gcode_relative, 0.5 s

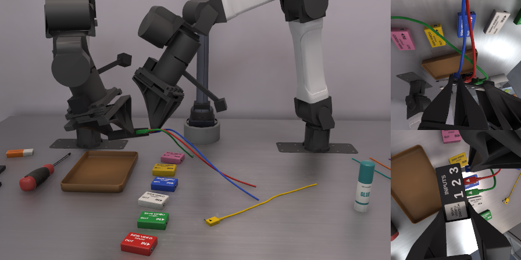R 305 -150 130, -12 29 -95, 24 94 25, 43. L 255 -85 120, 8 -54 -84, 91 -31 28, 10. Camera 1056 42 396, -94 -5 -33, -6 100 0

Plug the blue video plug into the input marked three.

T1 G91 G1 X0.9 Y0.2 Z-0.6 A0.0 B-0.1 C-0.2 S33.2
T2 G91 G1 X1.2 Y-1.2 Z0.7 A1.0 B0.6 C0.9 S0.0
